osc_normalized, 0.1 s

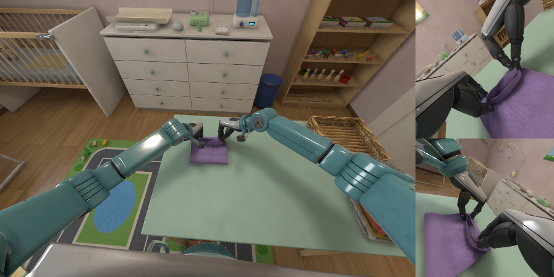R 561 -17 833, -10 24 -97, 75 66 9, 0, tips 14 42 126, 21 49 125, 2 51 127. L 567 82 805, 8 -12 -99, -98 19 -10, 1, tips 15 -35 125, 21 -52 126, 4 -52 126. Base. Camera 136 7 1375, 61 5 -79, 9 -100 0

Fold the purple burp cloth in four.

[0.000, 0.000, 0.000, 0.000, 0.000, 0.000, 1.00, 0.000, 0.000, 0.000, 0.000, 0.000, 0.000, 0.000, 0.000, 0.000, -0.005, -0.001, -0.003, 0.005, 0.019, 0.000, 1.00, 0.000, -0.010, -0.004, 0.000, 0.000, 0.000, 0.000, 0.000, 0.000, 0.000, 0.000, 0.000]
